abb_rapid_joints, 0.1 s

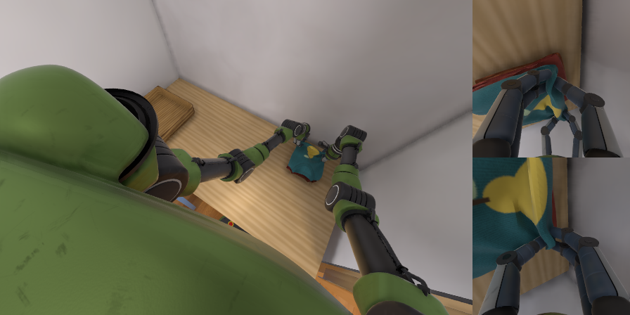R joints -5 41 43 5 -98 4, 728 -153 89, 44 6 -90, 90 -2 44, 0, tips 0 -12 144, 12 6 146, -12 2 146. L joints -15 30 56 24 -32 164, 728 -11 89, 19 -28 -94, 91 -32 28, 1, tips 0 11 144, 12 -8 146, -12 -8 146. Torso joints 709. Base. Camera 89 34 895, 38 25 -89, 55 -84 0
T_ROB_R: MoveAbsJ [-4.9,41.3,42.9,4.7,-97.7,4.3], vmax, fine, tool0;
T_ROB_R: g_MoveTo 0.0;
T_ROB_R: Set_thumb [0.0,-11.9,143.6];
T_ROB_R: Set_index [11.5,5.6,146.3];
T_ROB_R: Set_middle [-11.5,2.4,146.1];
T_ROB_L: MoveAbsJ [-15.3,29.8,56.0,23.9,-31.7,164.3], vmax, fine, tool0;
T_ROB_L: g_MoveTo 1.2;
T_ROB_L: Set_thumb [0.0,10.6,144.0];
T_ROB_L: Set_index [11.5,-7.7,146.0];
T_ROB_L: Set_middle [-11.5,-7.8,145.7];
Set_torso [709.5];
Set_base [0.0,0.0,0.0];

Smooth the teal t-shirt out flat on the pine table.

T_ROB_R: MoveAbsJ [-5.1,41.2,42.4,4.0,-96.3,4.1], vmax, fine, tool0;
T_ROB_R: Set_thumb [0.0,8.6,133.0];
T_ROB_R: Set_index [11.5,-12.7,136.8];
T_ROB_R: Set_middle [-11.5,-14.4,136.9];
T_ROB_L: MoveAbsJ [-15.5,29.3,55.6,23.9,-29.0,163.9], vmax, fine, tool0;
T_ROB_L: g_MoveTo 0.0;
T_ROB_L: Set_thumb [0.0,-9.7,133.6];
T_ROB_L: Set_index [11.5,9.1,138.2];
T_ROB_L: Set_middle [-11.5,8.2,138.1];
